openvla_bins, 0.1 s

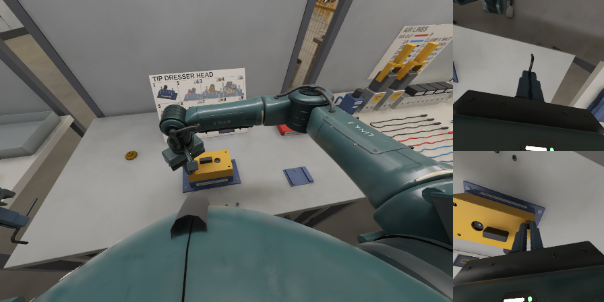R -125 64 516, -2 64 77, -75 50 -44, 9. L -459 154 330, 0 64 76, -98 14 -11, 4. Base. Head -10 50. Camera 1399, 0 -64 -77

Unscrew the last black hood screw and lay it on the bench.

128 128 128 129 101 95 0 128 128 128 128 128 128 1 128 128 128 128 128
